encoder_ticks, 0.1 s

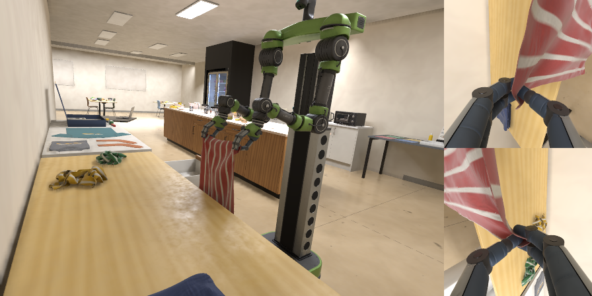R joints -10 0 110 -2 -99 10, 574 -156 1081, 77 0 -64, 64 0 77, 0, tips 0 -2 143, 12 2 147, -12 3 147. L joints -10 0 110 -2 -99 10, 575 154 1081, 77 0 -64, -64 0 -77, 0, tips 0 3 144, 12 -2 147, -12 -4 147. Torso joints 835. Base. Camera 1236 1038 1309, -54 -82 -21, -84 53 7
1932,2046,3295,2024,917,2158,0,0,-2,143,12,2,147,-12,3,147,1930,2045,3294,2025,922,2160,0,0,3,144,12,-2,147,-12,-4,147,835,0,0,2048

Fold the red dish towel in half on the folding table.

1938,2066,3237,2036,901,2154,0,0,21,128,12,-19,134,-12,-19,134,1935,2069,3233,2035,902,2158,0,0,-23,127,12,20,134,-12,20,134,835,0,0,2048
